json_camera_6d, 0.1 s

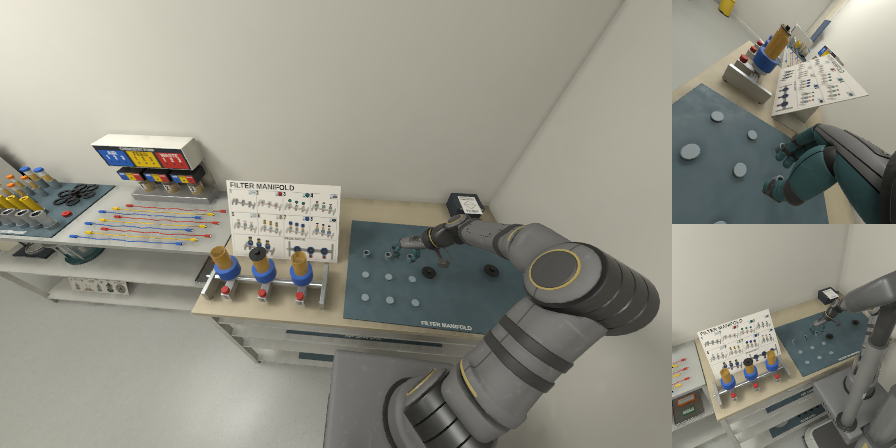R 226 113 743, 0 68 73, -88 -35 33, 27, tips 13 19 104, 18 59 106, 3 60 105. Base. Camera 1550, 0 -69 -73
{"arm": {"position": [0.226, 0.113, 0.743], "rotation": [-0.479, 0.640, -0.601, -0.878, -0.350, 0.327], "gripper": 0.027, "thumb": [0.013, 0.019, 0.104], "index": [0.018, 0.059, 0.106], "middle": [0.003, 0.060, 0.105]}, "base": [0.000, 0.000, 0.000]}

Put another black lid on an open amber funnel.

{"arm": {"position": [0.284, 0.130, 0.771], "rotation": [-0.621, 0.570, -0.538, -0.784, -0.451, 0.427], "gripper": 0.028, "thumb": [0.013, 0.019, 0.105], "index": [0.018, 0.059, 0.106], "middle": [0.003, 0.060, 0.105]}, "base": [0.000, 0.000, 0.000]}
